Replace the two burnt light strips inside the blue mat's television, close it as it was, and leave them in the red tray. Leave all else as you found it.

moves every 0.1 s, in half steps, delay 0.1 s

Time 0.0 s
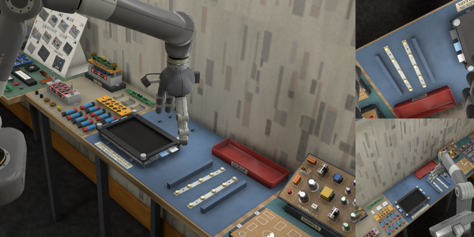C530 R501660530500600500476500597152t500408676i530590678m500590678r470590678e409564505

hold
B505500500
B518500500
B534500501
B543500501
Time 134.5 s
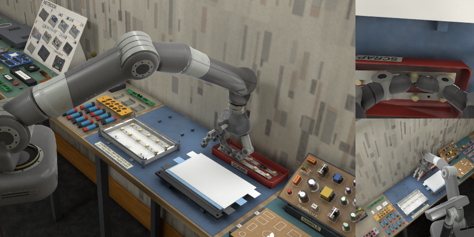C530 R552713567500600500432500574006t500483658i530606671m500513660r470607670e474606520

R492478502
R480456504
R456448510
R426462520
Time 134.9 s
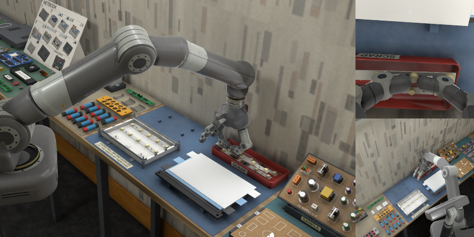C530 R549707567500600500432500574006t500483658i530605671m500513660r470606670e472602519

R408480527e458442490
R400492529
R396498527500502502500
R396500529
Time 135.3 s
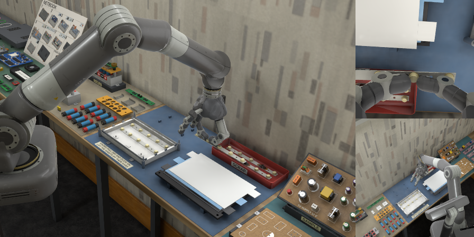C530 R525703574500600500433500574006t500483658i530605671m500513660r470606670e459585517

R396500531
R396500529500502502500
R398500529
R398498529
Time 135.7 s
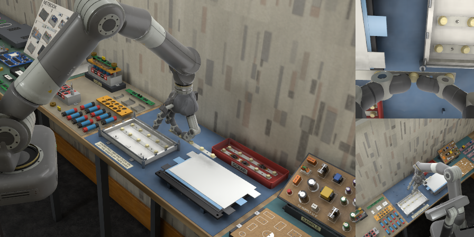C530 R505703579500600500434500575006t500483658i530605671m500513660r470606670e451578519

R396498529
R396500529
R396500529500502502500
R398500529
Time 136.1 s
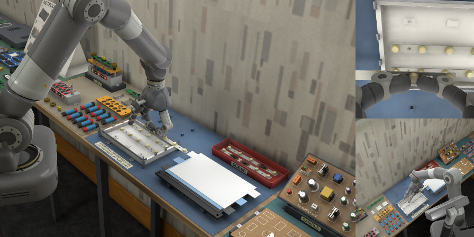C530 R478703587500600500434500575006t500483658i530605671m500513660r470606670e439570522

R400502529
R400506529500502500500
R412520525
R434540518
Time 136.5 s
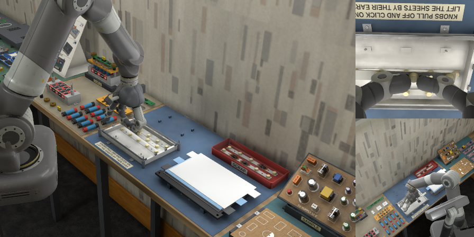C530 R459704592500600500435500576006t500483658i530605671m500513660r470606670e432567525

R460548510
R484538504
R496520500
R500508498
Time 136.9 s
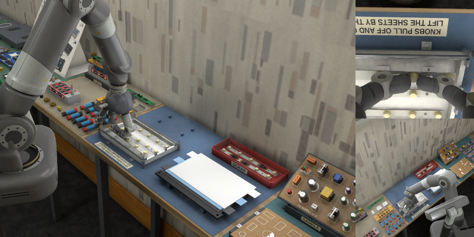C530 R452713594500600500435500576006t500483658i530605671m500513660r470606670e433570532

hold
hold
R502510500
R502522500
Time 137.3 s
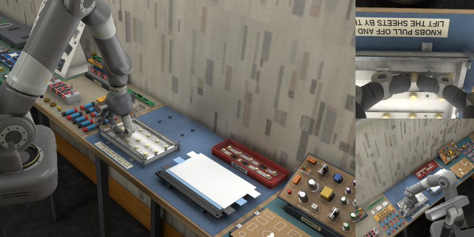C530 R452714594500600500435500576006t500483658i530605671m500513660r470606670e434570532

R500522500
R498518500
hold
R500506498m500498500r500499501
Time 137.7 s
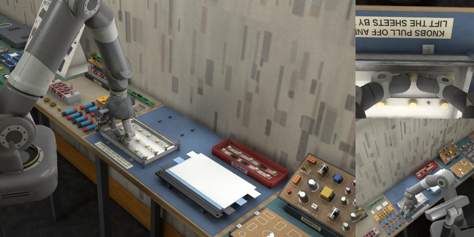C530 R452718594500600500435500576006t500482658i530605671m500512659r470606670e436572534

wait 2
Rt500502499m500499500
Rt500499500m500499500r500501499
Rt500498500m500502500
Rt500497500m500503500
Rt500497500m500504501
Rt500497500
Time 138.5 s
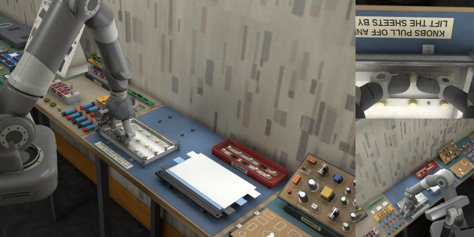C530 R452718594500600500435500576008t500481657i530605671m500512657r470606670e436572534

Rt500496501m500505502
Rm500505502
Rt500497501m500506502
Rt500497501m500506503
hold
Rm500506503
hold
Rm500506504
Rt500497502
R500502498t500489502i500508495m500516504r500507495
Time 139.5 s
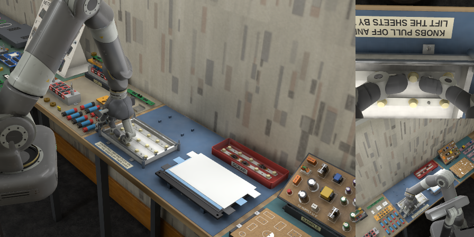C530 R452718594500600500435500576014t500478657i530605671m500516658r470606670e436572534

R500494500t500487501i500513491m500518504r500512492
R506476496500506502500t500488501i500514490m500519504r500512491
R518450492500514500500t500497500i500511491m500515503r500510493
R542442482500528500500t500503499i500508494m500500499r500508494
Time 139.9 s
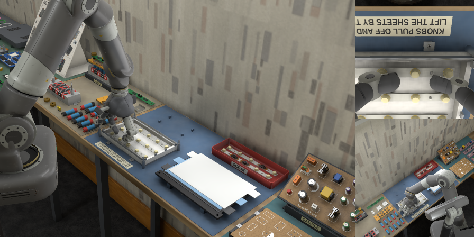C530 R453714594500600500438500578043t500467659i530618663m500533662r470617662e435571532

R570458470500548500500m500493498
R590480461500562500500m500491498
R598494457500566502500i500501499r500501499
R598500455498568502500
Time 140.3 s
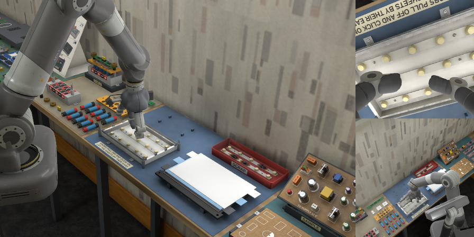C530 R472706585499600501479499598034t500471658i530624658m500528660r470624657e434568525

R600500457498568500500
R600500459500568498500
R598500455500566498500
R598500455500566500500
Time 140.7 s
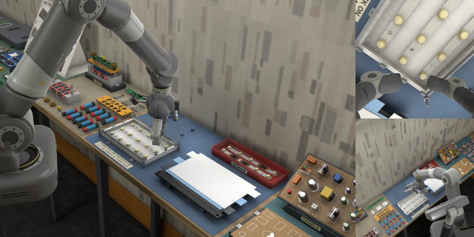C530 R492706577499600500525500597033t500471657i530624657m500527660r470625657e439571524

R598500459500566500500
R588500463498560498500
R572500470498548498500
R546502480500530498500
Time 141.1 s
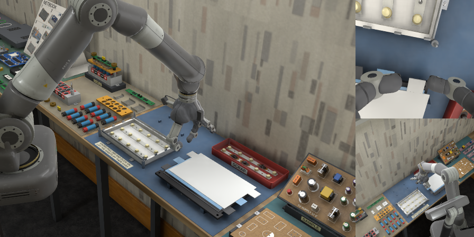C530 R512706568499600500567501574033t500471657i530624657m500527660r470625657e447576525

R518508490500514498500
R502508498
hold
R500500502500498500500
